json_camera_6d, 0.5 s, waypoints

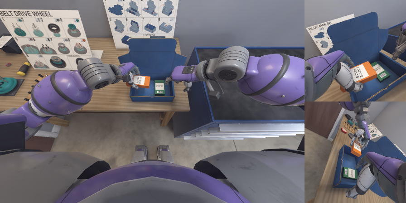R 110 -70 469, 0 29 96, -91 -39 12, 50, tips 15 2 124, 15 91 125, 6 43 74, -10 40 66. L -72 -100 492, 32 38 87, -12 92 -36, 32, tips 16 -16 124, 16 -80 125, 6 -45 63, -10 -43 56. Base. Head 0 66. Camera 537, 0 -41 -91
{"right": {"position": [0.110, -0.070, 0.469], "rotation": [-0.406, 0.876, -0.260, -0.914, -0.388, 0.120], "gripper": 0.050, "thumb": [0.015, 0.002, 0.124], "index": [0.015, 0.091, 0.125], "middle": [0.006, 0.043, 0.074], "ring": [-0.010, 0.040, 0.066]}, "left": {"position": [-0.072, -0.100, 0.492], "rotation": [0.939, -0.013, -0.345, -0.120, 0.924, -0.363], "gripper": 0.032, "thumb": [0.016, -0.016, 0.124], "index": [0.016, -0.080, 0.125], "middle": [0.006, -0.045, 0.063], "ring": [-0.010, -0.043, 0.056]}, "base": [0.000, 0.000, 0.000], "head": [-0.001, 1.149]}

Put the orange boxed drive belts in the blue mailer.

{"right": {"position": [0.142, -0.051, 0.456], "rotation": [-0.469, 0.806, -0.361, -0.882, -0.450, 0.141], "gripper": 0.050, "thumb": [0.015, 0.003, 0.124], "index": [0.015, 0.091, 0.125], "middle": [0.006, 0.043, 0.074], "ring": [-0.010, 0.040, 0.066]}, "left": {"position": [-0.045, -0.101, 0.535], "rotation": [0.949, -0.108, -0.297, -0.007, 0.933, -0.360], "gripper": 0.016, "thumb": [0.017, -0.031, 0.122], "index": [0.017, -0.067, 0.124], "middle": [0.006, -0.045, 0.062], "ring": [-0.010, -0.043, 0.056]}, "base": [0.000, 0.000, 0.000], "head": [-0.001, 1.148]}
